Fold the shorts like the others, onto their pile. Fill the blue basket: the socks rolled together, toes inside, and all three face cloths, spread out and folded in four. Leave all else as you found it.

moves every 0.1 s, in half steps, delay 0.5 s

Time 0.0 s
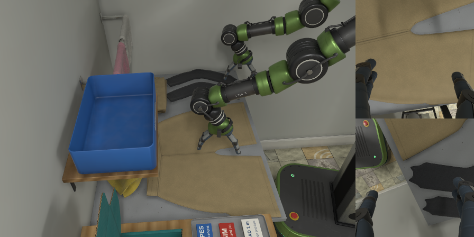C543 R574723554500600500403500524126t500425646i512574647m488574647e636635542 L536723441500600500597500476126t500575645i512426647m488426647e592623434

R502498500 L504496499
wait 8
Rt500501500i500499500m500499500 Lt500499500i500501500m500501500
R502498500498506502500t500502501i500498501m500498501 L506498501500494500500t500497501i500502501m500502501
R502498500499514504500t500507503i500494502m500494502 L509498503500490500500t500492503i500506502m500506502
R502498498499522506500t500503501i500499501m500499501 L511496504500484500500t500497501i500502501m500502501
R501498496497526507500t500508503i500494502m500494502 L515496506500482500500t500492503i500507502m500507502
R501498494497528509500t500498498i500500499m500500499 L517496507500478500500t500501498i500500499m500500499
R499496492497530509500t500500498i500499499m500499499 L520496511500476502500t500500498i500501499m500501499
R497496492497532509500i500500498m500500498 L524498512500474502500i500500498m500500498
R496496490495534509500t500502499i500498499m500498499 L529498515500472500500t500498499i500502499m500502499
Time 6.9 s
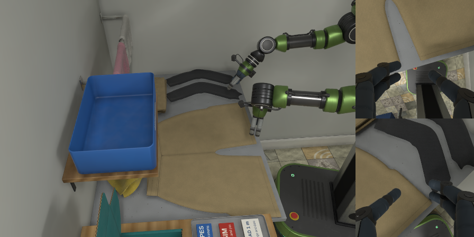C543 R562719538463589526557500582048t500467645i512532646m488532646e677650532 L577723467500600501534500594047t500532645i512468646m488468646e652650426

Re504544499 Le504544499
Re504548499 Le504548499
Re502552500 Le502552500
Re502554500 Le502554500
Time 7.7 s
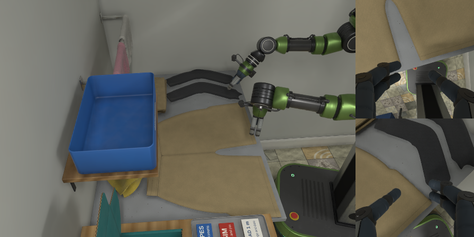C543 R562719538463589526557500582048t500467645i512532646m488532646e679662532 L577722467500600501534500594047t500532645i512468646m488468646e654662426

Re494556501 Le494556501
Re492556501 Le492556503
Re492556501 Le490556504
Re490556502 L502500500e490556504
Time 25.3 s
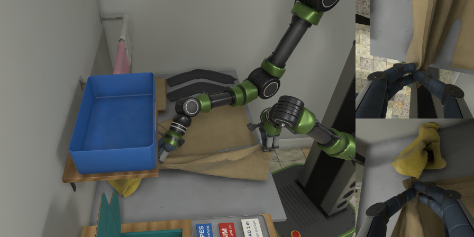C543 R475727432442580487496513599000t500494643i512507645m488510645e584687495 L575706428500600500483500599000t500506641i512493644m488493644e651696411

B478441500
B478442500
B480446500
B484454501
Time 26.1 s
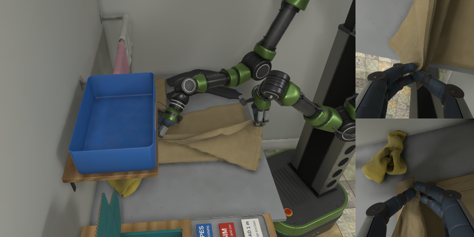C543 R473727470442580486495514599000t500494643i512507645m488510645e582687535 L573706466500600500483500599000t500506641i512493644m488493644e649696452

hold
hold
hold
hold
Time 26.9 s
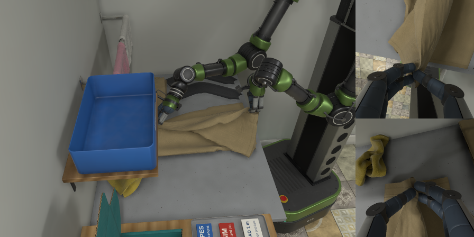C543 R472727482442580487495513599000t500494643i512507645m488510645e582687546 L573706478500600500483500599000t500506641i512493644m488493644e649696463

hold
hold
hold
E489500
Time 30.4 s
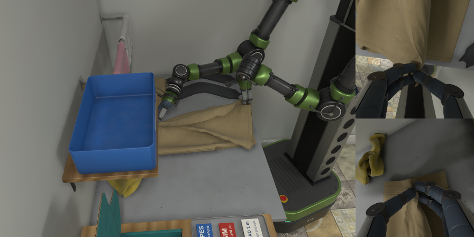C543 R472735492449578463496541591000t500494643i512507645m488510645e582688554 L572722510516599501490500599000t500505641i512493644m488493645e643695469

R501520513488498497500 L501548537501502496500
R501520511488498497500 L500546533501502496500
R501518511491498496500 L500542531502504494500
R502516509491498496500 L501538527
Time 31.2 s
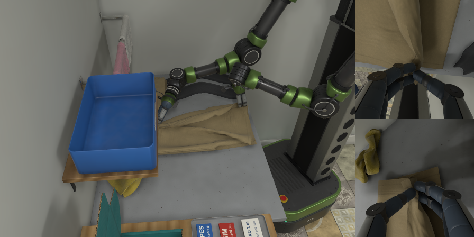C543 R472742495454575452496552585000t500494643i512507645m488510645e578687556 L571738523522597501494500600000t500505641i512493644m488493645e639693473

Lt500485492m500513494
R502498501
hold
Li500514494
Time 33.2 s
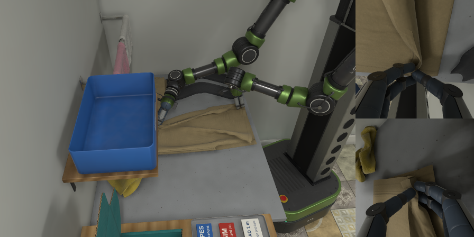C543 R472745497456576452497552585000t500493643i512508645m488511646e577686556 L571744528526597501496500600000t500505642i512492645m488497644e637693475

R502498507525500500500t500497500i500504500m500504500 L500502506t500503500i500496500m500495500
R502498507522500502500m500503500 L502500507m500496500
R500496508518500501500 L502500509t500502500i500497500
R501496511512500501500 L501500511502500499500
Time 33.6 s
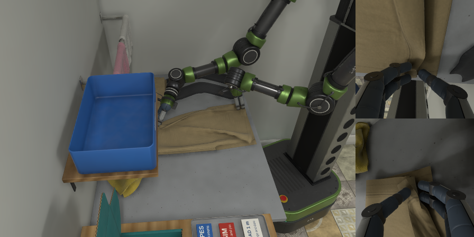C543 R472745497456581462496540591015t500483646i512515647m488515647e578686555 L571745529526597501496500600014t500517646i512485647m488486646e637693475

R501498513508500500500t500499500i500501500m500501500 L500500515507500498500t500502500m500498500
R502498517506500500500 L501500519509500496500t500501500
R501498521t500499500i500501500m500502500 L502500523511500497500t500501500i500499500
R500498525504500501500i500501500m500501500 L503498528513500497500
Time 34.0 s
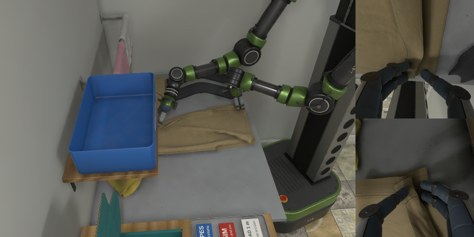C543 R472745499455585473496529596021t500480646i512519647m488519647e578687554 L571745530526597501496500600021t500520646i512481647m488482646e636692475

R499498529t500499500i500501500m500501500 L502498532514500495500t500501500i500499500m500499500
R498498531504500501500i500501500m500501500 L502498533514500495500
R498498532t500499500i500501500 L500500533514500493500t500501500i500499500
R498498532i500501500 L501498529516502496500m500499500
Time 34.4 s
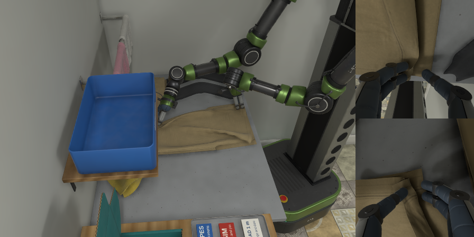C543 R472745502456586476496525597023t500479646i512520647m488520647e578687554 L571746533527596505496496600024t500521646i512480647m488480646e635692476

R498498532504500501500t500499500i500501500m500501500 L502500525516502496500t500501500i500499500
R500496531i500501500 L503500519514500495500m500498501
R501496529t500498500i500502500m500503500 L502498515514500495500t500502500i500498500m500497501
R503492528m500504500 L502492507m500498500
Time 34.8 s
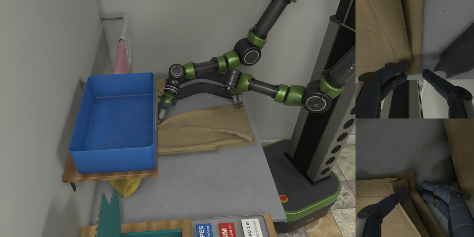C543 R471745506455587477496523597025t500478646i512521647m488521647e579687555 L571745538530595512496489599026t500522646i512479647m488479646e633691477

R503486528498500499500t500497500i500503500m500506500 L502484501506500502500t500503500i500497500m500497500
R506474524m500506500 L502472494505500503500
R509464523496500499500t500497500i500503500m500506500 L503462490t500503500i500497500m500497500
R510458523496500499500m500506500 L504454486503500503500
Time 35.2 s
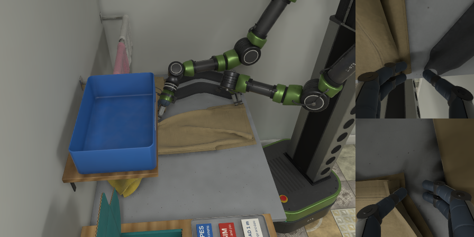C543 R471745511455587479496522598027t500477646i512522647m488521647e579687557 L571746542533593519496481598028t500523646i512478647m488478647e632691478

R510454523496500499500t500497500i500503500m500506500 L504452485503498503500t500503500i500497500m500497500
R512454524496500501500m500502500 L505456483
R515458522496500501500t500498500i500502500m500499500 L503460480503498505500t500502500i500498500m500498500
R516466525498500499500 L503468474500498506500
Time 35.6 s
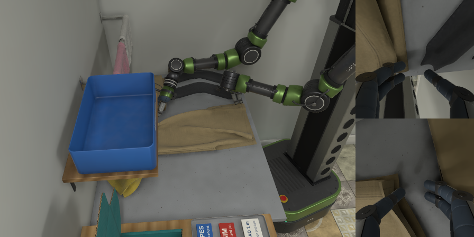C543 R471742516455587478496523597034t500474646i512525647m488525646e580688559 L571742542532592522496478597034t500526646i512475647m488475647e633691477

R516470527501500498500t500499500i500501500m500499500 L505476466496498509500t500501500i500499500m500499500
R520474528505500497500 L504482453493496511500
R525476531505500495500t500499499i500501499 L503482439493494513500t500501500i500499500m500499500
R530476535505498495500 L503484424492494514500
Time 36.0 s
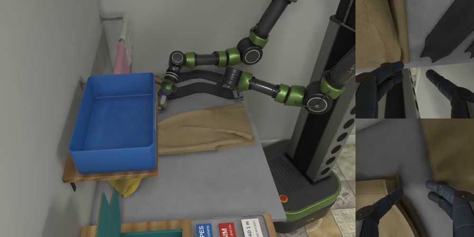C543 R473735520455586476496525597040t500471646i512527647m488530647e583689560 L571735539530592524496476597039t500529646i512472647m488472647e635692475

R532476535505498495500t500499500i500501500m500501500 L503484410492492516500i500499500
R534476538507500498500t500499500 L502486397489492518500
R538478539507500498500t500499500i500501500 L500486386489492518500t500501500i500499500m500499500
R539480539507500496500i500501500m500501500 L500486380489492518500
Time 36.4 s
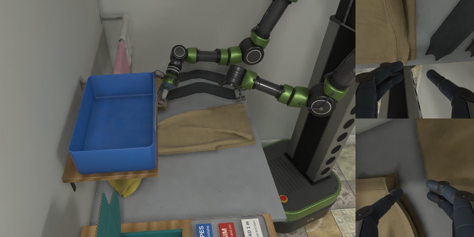C543 R475731524457587477496524597041t500470646i512528647m488529646e585690562 L571731533525594522495478598041t500530646i512472647m488471647e639693472

R541480540t500499500 L500486374487492517500t500501500i500499500m500499500
R541482540507500496500i500501500 L501488368487492519500
R543482540507500496500t500499500i500501500m500501500 L500488366487492519500t500501500i500499500m500499500
R544482538507498496500 L500490364487492519500
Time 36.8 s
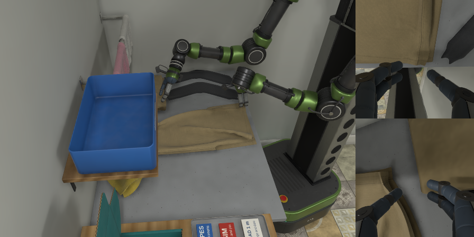C543 R481728530458589479496521598043t500469645i512529647m488529647e589692563 L571729517515597518492483598042t500530646i512471647m488471647e646695468

R544482538505498495500t500499500i500501500m500501500 L500490364487492519500t500501500i500499500m500499500
R540482535505498495500 L500490366489492518500
R540484535505500495500t500499500i500501500m500501500 L501492370489492518500t500501500i500499500m500499500
R537486532507500498500i500501500 L501492376489492518500i500499500
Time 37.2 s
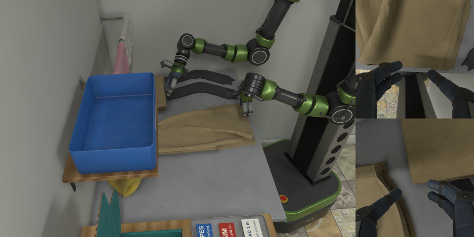C543 R487725537460590482497518598044t500469645i512530646m488530647e593693565 L570727496503599513489488599044t500531646i512470647m488470647e653696464

R536488530507500498500t500499500i500501500m500501500 L501494385487492517500t500501500i500499500m500499500
R532490527505500497500i500501500m500501500 L500494395487492517500i500499500m500499500
R531490525505500497500t500499500i500501500m500501500 L500494405488492515500t500501500i500499500m500499500
R526492521505500497500m500501500 L501494418490494514500m500499500
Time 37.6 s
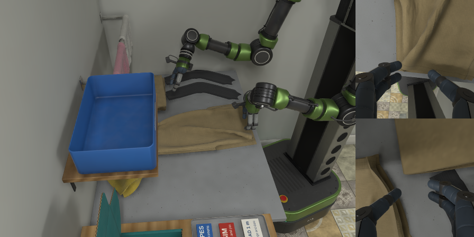C543 R494722543463592485496515599046t500468645i512531646m488531647e597694566 L570726475493599507486492599046t500532646i512469647m488469647e658697463

R522492518505498497500t500499500i500501500m500501500 L499496432490494514500t500501500i500499500m500499500
R515494512505498497500i500501500m500501500 L501496449493494513500i500499500m500499500
R512494509 L501498465493496511500
R507498506502500499500
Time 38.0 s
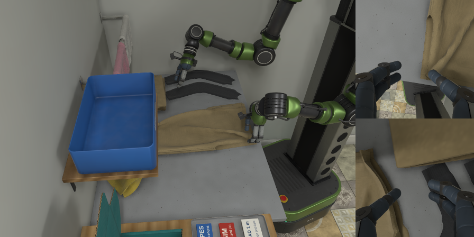C543 R499721548464592488496512599048t500467645i512532646m488532646e601695566 L569725457483599501482496598047t500533646i512468647m488468647e661697463

R505498503 L502500492497498503500
hold
hold
hold
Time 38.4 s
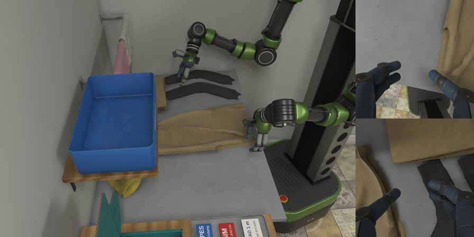C543 R502720550465593490496509599049t500466645i512532646m488532646e602695566 L569724447476597496479499598049t500533646i512468647m488468647e662697463

R501498498
R501498496 B501501498
R502498492500498500500 B502501495
R502500490500496500500 B503502493
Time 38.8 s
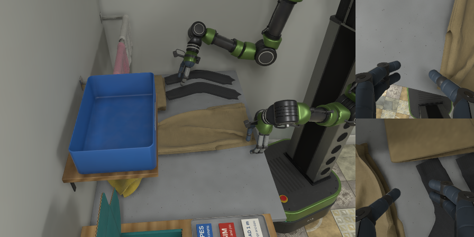C543 R502720551466593490496509600049t500466645i512533646m488533646e602695566 L569725446475597494478500598049t500534646i512467647m488468647e663697463

R501500486 B503503491
R500500482500494500500 B504504488
R502498476500494500500 L502498499 B505505486
R502498474500492500500 B506505484
R502498472500490500500 B506506483
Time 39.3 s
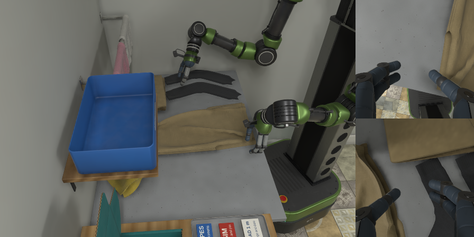C543 R502720551466593490496509600049t500466645i512533646m488533646e602695566 L567725446475597495479500598049t500534646i512467647m488468647e661697463

R503498468500490500500 B507506481
R502498466500488500500 B508507479
R502498464500488500500 B508507478
R500498462500488500500 B508507477
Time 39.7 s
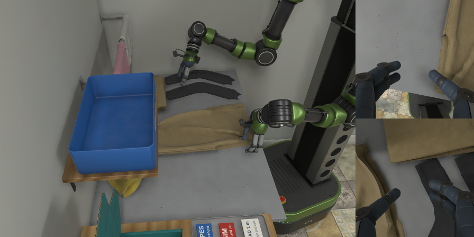C543 R502720551466594491497509600049t500466645i512533646m488533646e602695565 L563724447475597496483500599049t500534646i512467647m488468647e658697460

R502498460500488500500 B508508477
R501498460500488500500 B509508476
R503498458500488500500 B509508476
R502498458500488500500 B509508475
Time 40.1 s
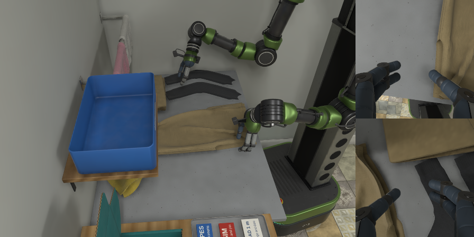C543 R502720552466594491497509600049t500466645i512533646m488533646e602695564 L557724449474597497489500599049t500534646i512467647m488468647e652697456

R501498460498486500500 B509508475
R502498460498486500500 B509507476
R501498460500488500500 B508507477
R503500462500488500500 B508507478
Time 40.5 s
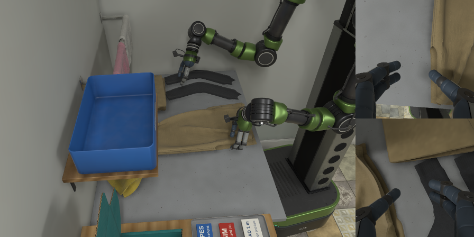C543 R502720551466594491497508600049t500466645i512533646m488533646e602695563 L550724452474597499496500600049t500534646i512467647m488468647e646697453

R502498464500488500500 B508507479
R502498466500490500500 B507507481
R501498468500490502500 B506506482
R503498470500492502500 B506505484
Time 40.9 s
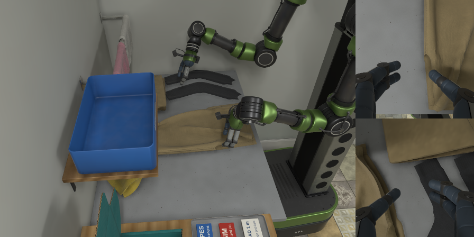C543 R501720552466594491497509600049t500466645i512533646m488533646e601695562 L543724456474597501503500600049t500534646i512467647m488468647e639697449

R503498474498492502500 B505504485
R501500478498494500500 B504504488
R501500482500494500500 B504504490
R503498486 B503503492
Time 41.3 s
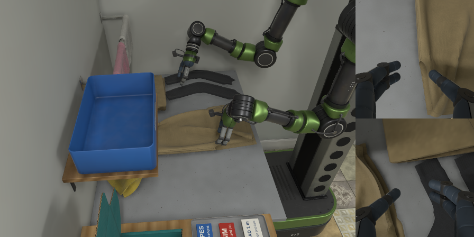C543 R501720551466594491497508600049t500466645i512533646m488533646e601694560 L538725459474597502509500600049t500534646i512467647m488468647e633697447

R501498490500496500500 B502502494
R501498494
hold
hold
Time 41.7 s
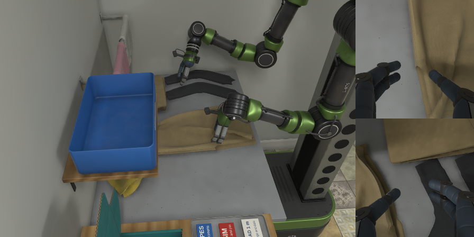C543 R501720551466593490496509600049t500466645i512533646m488533646e601694560 L535724461474597503513500599049t500534646i512467647m488468647e629697446

hold
hold
hold
hold
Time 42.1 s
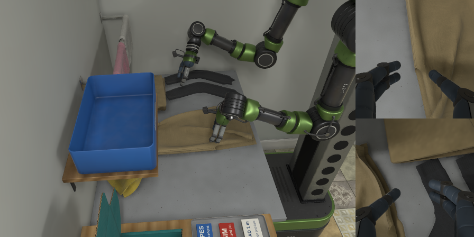C543 R501720550466594490496509600049t500466645i512533646m488533646e601694559 L534724462474597504514500599049t500534646i512467647m488468647e628697445

R502500500e502492500 L502500500e502492500
Re504486500 Le504486500
Re506480499 Le506478499
Re506474499 Le506472499
Re508468499 Le508466501
Re508462499 L502500500e510460501
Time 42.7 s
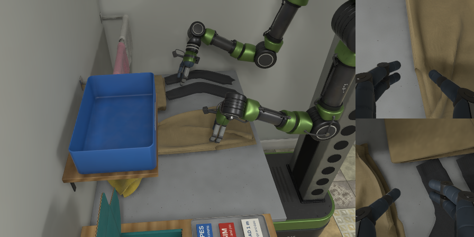C543 R501720550466594490496509599049t500466645i512533646m488533646e601694559 L534724462474597504514500599049t500534646i512467647m488468647e628697445

Re508458499 Le510456501
R502500500e508454499 Le510452501
Re508450499 Le508448501
Re508448499 Le508446501
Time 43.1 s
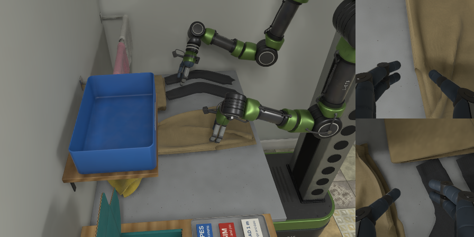C543 R501720550466594490496509599049t500466645i512533646m488533646e602690559 L534724462475597504514500599049t500534646i512467647m488468647e629693445

Re506446499 Le506444499
Re504446500 Le506444499
Re504446500 Le504444500
Re502446500 Le502444500
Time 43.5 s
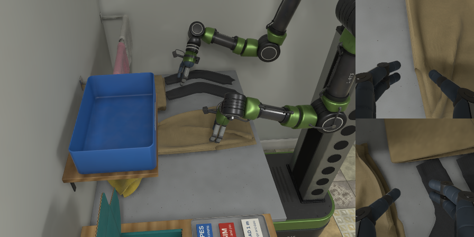C543 R501720550466594490496509599049t500466645i512533646m488533646e604683559 L534725462475597504514500599049t500534646i512467647m488468647e631685445

Re500444500 Le500444500
Re500444500 Le500444500
Re498444500 Le498444500
Re496444500 Le496444500
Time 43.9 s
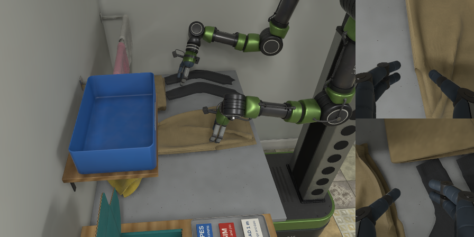C543 R501720550466594490496509599049t500466645i512533646m488533646e605675559 L534725462475597504514500599049t500534646i512467647m488468647e632676445

Re496446500 Le496448500
R502496500e494454501 Le494454501
Re494462501 L502498500e494464501
Re496470500 Le496472500
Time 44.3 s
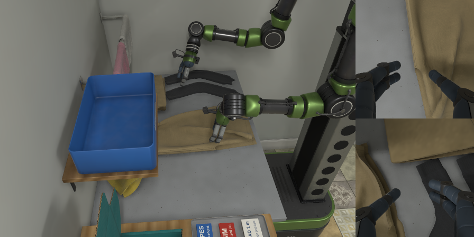C543 R501720550466594490496509599049t500466645i512533646m488533646e605666559 L534725462475597504514500599049t500534646i512467647m488468647e632667445

L502496500
Re496484500 Le496486500
hold
hold
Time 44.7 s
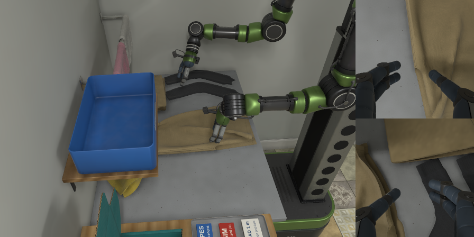C543 R501720550466594490496509599049t500466645i512533646m488533646e604658559 L534725462475597504514500599049t500534646i512467647m488468647e631660445

hold
hold
R506498497502492500500t500498500i500502500m500502500 L502498500498504500500t500502500i500498500m500498500
R510500495504486500500t500496500i500504500m500504500 L502498500498510500500t500503500i500497500m500497500
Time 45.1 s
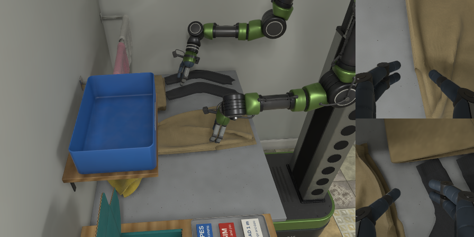C543 R501720550466594490496509599049t500466645i512533646m488533646e604655559 L534724462475597504514500599049t500534646i512467647m488468647e631657445

R515502492508478499500 L500500500496516500500
R521504490510474499500t500496500i500504500m500504500 L500500498496518500500t500503500i500497500m500497500
R531506485510470499500 L500502498494520501500
R536506480510468497500t500497500i500504500m500504500 L502502498494522499500t500502500i500498500m500498500
R544508477512466497500 L500502498494524499500
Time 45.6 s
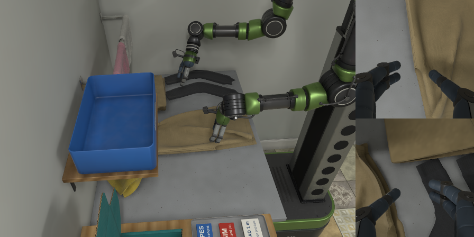C543 R502720550466594490494509599051t500465645i512533646m488533646e603655559 L534724462475597503515500599050t500534646i512467647m488467647e631657445

R548510475512464497500t500497500i500504500m500504500 L500504498494524499500t500502500i500498500m500498500
R555514472514462497500 L500504498494526499500i500498500m500498500
R559516468514460497500t500496500i500503500m500503500 L500506498492526501500t500503500i500497500m500497500
R563516465514458499500 L500504498492528501500t500502500
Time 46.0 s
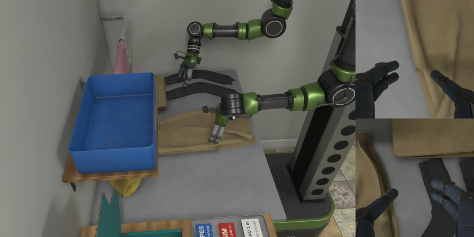C543 R505721549468594490480504598059t500461645i512537646m488537646e604655558 L534725462475597504525503597056t500537646i512464647m488464647e629657445

R563516465514456499500t500496500i500503500m500503500 L498506498492530501500t500502500i500497500m500497500
R567518465514456497500 L498506498492532499500i500498500
R567518465514456497500t500497500i500504500m500504500 L498506498492532499500t500502500i500498500m500498500
R567518465514456497500 L498506498492532499500
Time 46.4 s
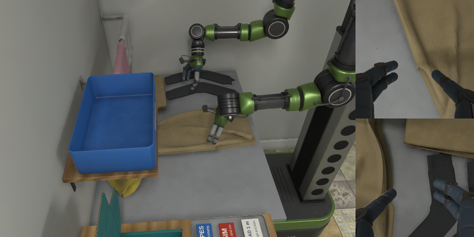C543 R513723544472595490460498592065t500459645i512541646m488541646e607655557 L533726461476597504538506592060t500539646i512462647m488462647e625657445

R567520467514456497500t500497500i500504500m500504500 L498506498492532499500t500503500i500498500m500498500
R565520467516456496500 L500508496492532499500i500498500m500498500
R565520467516456496500t500496500i500503500m500503500 L500508496490532499500t500503500i500497500m500497500
R561520468514456499500 L498508496490532499500
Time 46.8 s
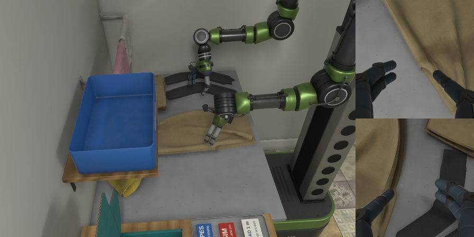C543 R523726539475596492439491579072t500455645i512544646m488544646e612656556 L533727461476597503553510584064t500541646i512460647m488460647e622657445

R559522470514458497500t500496500i500503500m500503500 L498508498490534499500t500502500i500497500m500497500
R554522474512460497500i500503500m500503500 L498508498492534499500i500498500
R548520477512462497500t500497500i500504500m500504500 L498506498492534499500t500502500i500498500m500498500
R542520480512464497500 L498508498492532499500
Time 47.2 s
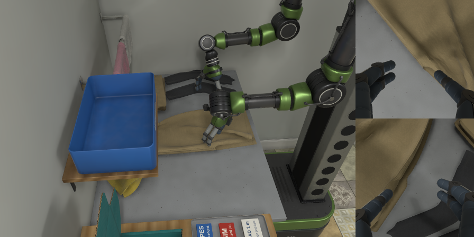C543 R533729533479597494422487561079t500452645i512548646m488548646e617657555 L532728461477597503567513573069t500544646i512458647m488458647e618656445

R537518484512466497500t500497500i500503500m500503500 L498506498492532501500t500503500i500498500m500498500
R531520487510470495500 L498506498492530501500i500498500m500498500
R527520489505476491500t500497500i500503500m500503500 L500506498492530501500t500503500i500497500m500497500
R523522490503480490500i500502500m500502500 L500506498492530499500
